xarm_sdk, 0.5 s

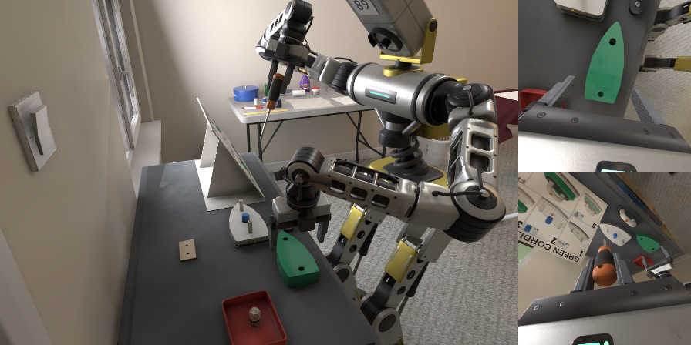R 346 -158 371, 39 8 -92, -59 78 -18, 33. L 467 171 99, -4 -21 -98, -98 18 0, 102. Base. Camera 783 717 574, -35 -83 -43, -91 41 -4
right.set_servo_cartesian([346.4, -157.6, 371.3, -168.6, 20.9, -138.7])
right.set_gripper_position(252)
left.set_servo_cartesian([466.5, 171.3, 99.0, 179.9, -12.5, -100.3])
left.set_gripper_position(785)
base.move(0.0, 0.0, 0.0)

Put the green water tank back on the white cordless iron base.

right.set_servo_cartesian([346.3, -157.6, 371.5, -168.6, 20.9, -138.7])
right.set_gripper_position(3)
left.set_servo_cartesian([464.8, 159.9, 49.9, 179.9, -12.5, -100.3])
